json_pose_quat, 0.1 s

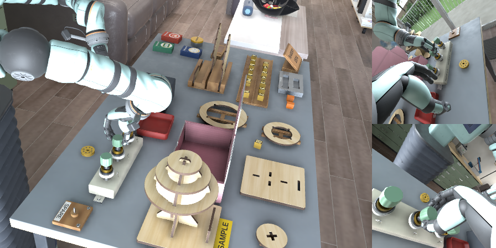R 504 -87 101, 0 1 -100, -84 54 1, 27, tips 13 20 104, 20 58 105, 6 60 105. L 432 102 148, 0 0 -100, -51 86 0, 52, tips 13 -7 105, 20 -72 105, 5 -72 105. Camera 604 -873 732, 7 81 -58, 99 -2 10
{"right": {"position": [0.504, -0.087, 0.101], "rotation": [0.000, 0.481, -0.877, -0.003], "gripper": 0.027, "thumb": [0.013, 0.020, 0.104], "index": [0.020, 0.058, 0.105], "middle": [0.006, 0.060, 0.105]}, "left": {"position": [0.432, 0.102, 0.148], "rotation": [0.001, -0.262, 0.965, -0.001], "gripper": 0.052, "thumb": [0.013, -0.007, 0.105], "index": [0.020, -0.072, 0.105], "middle": [0.005, -0.072, 0.105]}}

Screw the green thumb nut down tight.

{"right": {"position": [0.503, -0.087, 0.101], "rotation": [0.002, 0.501, -0.865, 0.000], "gripper": 0.020, "thumb": [0.013, 0.021, 0.104], "index": [0.020, 0.052, 0.106], "middle": [0.006, 0.056, 0.105]}}
